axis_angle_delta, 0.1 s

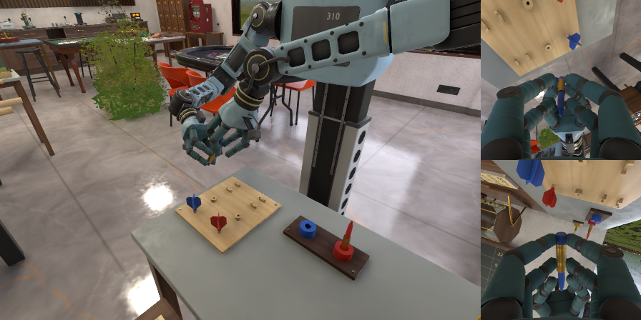R 488 -62 146, 25 90 -36, -94 14 -30, 8, tips 19 -11 131, 19 12 130, -19 12 130, -19 -11 131. L 484 -18 189, 20 -42 -88, 89 -29 34, 13, tips 19 15 131, 19 -15 131, -19 -15 131, -19 15 131. Base. Camera 828 403 487, -59 -61 -53, -71 70 -2

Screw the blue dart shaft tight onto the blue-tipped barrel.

right position: 0.0 0.0 0.0; gripper: 0.0; thumb: 0.0 1.4 -0.6; index: 0.0 -2.5 -1.4; middle: 0.0 -2.5 -1.4; ring: 0.0 2.5 -1.4
left position: -1.0 0.1 -0.2; rotation: -0.22 0.42 0.88 35.9; gripper: 1.5; thumb: 0.0 0.0 0.0; index: 0.0 0.0 0.0; middle: 0.0 0.0 0.0; ring: 0.0 0.0 0.0
base: 0.0 0.0 0.0
